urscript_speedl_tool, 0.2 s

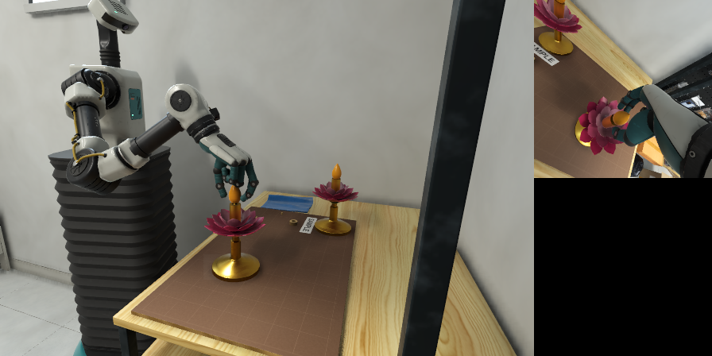R -71 207 638, -1 100 -1, 97 1 -26, 36, tips 15 21 124, 24 73 126, 6 72 125, -10 41 63, -22 40 57. Base. Camera 407, 0 26 97, 100 -1 0

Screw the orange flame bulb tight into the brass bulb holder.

speedl(in_tool([0.000, -0.004, 0.001, -0.01, -0.02, -1.81]), a=5)
rq_move(159)
set_thumb([0.000, 0.000, 0.000])
set_index([0.000, 0.000, 0.000])
set_middle([0.000, 0.000, 0.000])
set_ring([0.000, 0.000, 0.000])
set_little([0.000, 0.000, 0.000])
set_base([0.000, 0.000, 0.00])
